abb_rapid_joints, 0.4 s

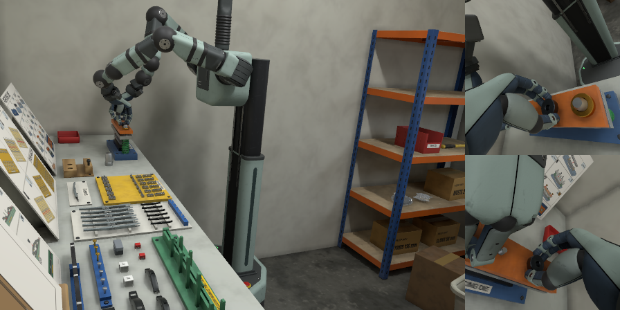R joints 135 -5 34 123 46 14 42, 465 -110 140, 0 0 -100, 94 -33 0, 22, tips 13 20 104, 20 54 105, 5 55 105, -9 33 54. L joints 114 -3 27 71 -16 -67 -113, 464 -6 140, 1 0 -100, 82 57 0, 21, tips 13 -22 104, 21 -56 105, 5 -57 105, -8 -34 53. Torso joints 801. Base. Camera 734 1626 470, -41 -87 -26, -91 41 8
T_ROB_R: MoveAbsJ [134.7,-4.5,34.3,123.0,46.2,13.8,42.1], vmax, fine, tool0;
T_ROB_R: g_MoveTo 21.9;
T_ROB_R: Set_thumb [12.6,20.3,104.2];
T_ROB_R: Set_index [20.0,54.5,105.2];
T_ROB_R: Set_middle [5.3,55.2,105.0];
T_ROB_R: Set_ring [-8.8,33.4,53.9];
T_ROB_L: MoveAbsJ [114.3,-3.3,26.6,71.3,-16.3,-67.2,-112.7], vmax, fine, tool0;
T_ROB_L: g_MoveTo 21.1;
T_ROB_L: Set_thumb [13.0,-22.5,104.3];
T_ROB_L: Set_index [20.5,-55.8,105.1];
T_ROB_L: Set_middle [5.3,-56.5,104.8];
T_ROB_L: Set_ring [-8.5,-33.8,52.6];
Set_torso [801.4];
Set_base [0.0,0.0,0.0];

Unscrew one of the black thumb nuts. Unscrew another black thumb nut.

T_ROB_R: MoveAbsJ [138.3,4.6,21.1,127.4,15.8,24.3,-3.5], vmax, fine, tool0;
T_ROB_R: g_MoveTo 6.9;
T_ROB_R: Set_thumb [13.2,30.0,102.6];
T_ROB_R: Set_index [19.0,50.4,104.1];
T_ROB_R: Set_middle [5.4,49.9,103.8];
T_ROB_R: Set_ring [-8.3,33.4,50.4];
T_ROB_L: MoveAbsJ [119.1,6.5,30.7,88.0,-8.9,-42.4,-95.3], vmax, fine, tool0;
T_ROB_L: g_MoveTo 6.1;
T_ROB_L: Set_thumb [13.7,-34.7,100.9];
T_ROB_L: Set_index [19.4,-46.9,103.4];
T_ROB_L: Set_middle [5.2,-51.3,102.8];
T_ROB_L: Set_ring [-8.5,-33.8,50.6];
Set_base [-0.1,0.0,0.0];
